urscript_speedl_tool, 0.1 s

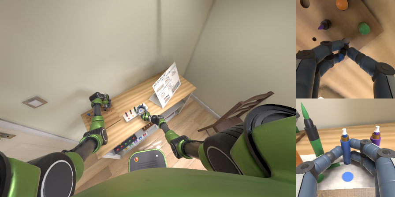R -87 874 452, -59 10 80, 81 -1 59, 8, tips 0 -12 144, 12 13 146, -12 13 146. L -397 881 479, -3 100 -7, 24 7 97, 3, tips 0 10 144, 12 -12 147, -12 -8 146. Base. Camera 939, 0 84 54, 100 0 0

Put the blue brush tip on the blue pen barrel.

speedl(in_tool([0.000, 0.000, 0.000, 0.00, 0.00, 0.00]), a=5) # right
rq_move(255) # right
set_thumb([0.000, 0.000, 0.000]) # right
set_index([0.000, 0.000, 0.000]) # right
set_middle([0.000, 0.000, 0.000]) # right
speedl(in_tool([-0.167, 0.022, -0.133, 0.03, 0.01, 0.22]), a=5) # left
rq_move(255) # left
set_thumb([0.000, 0.000, 0.000]) # left
set_index([0.000, 0.000, 0.000]) # left
set_middle([0.000, 0.000, 0.000]) # left
set_base([0.000, 0.000, 0.00])
